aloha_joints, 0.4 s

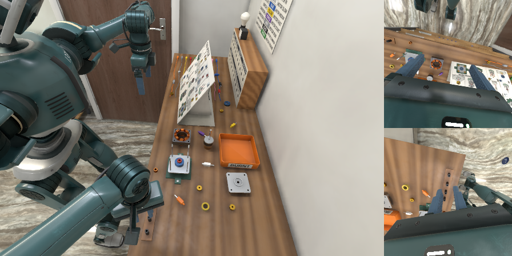R joints 89 68 -87 120 -90 91 119, 387 -284 153, 1 1 -100, -92 -39 -1, 26. L joints 106 47 -80 128 -67 100 -97, 317 155 275, 0 0 -100, 0 100 0, 110. Torso joints 430. Base. Camera 488 -463 687, 3 69 -72, 100 3 7
[1.853, 0.829, -1.388, 2.228, -1.176, 1.754, -1.687, 1.00, 1.545, 1.187, -1.520, 2.091, -1.568, 1.590, 2.074, 0.23, 0.430, 0.000, 0.000, 0.000]

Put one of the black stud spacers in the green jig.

[1.853, 0.829, -1.388, 2.228, -1.176, 1.754, -1.687, 1.00, 1.405, 1.188, -1.585, 2.074, -1.707, 1.448, 2.073, 0.23, 0.430, 0.000, 0.000, 0.000]
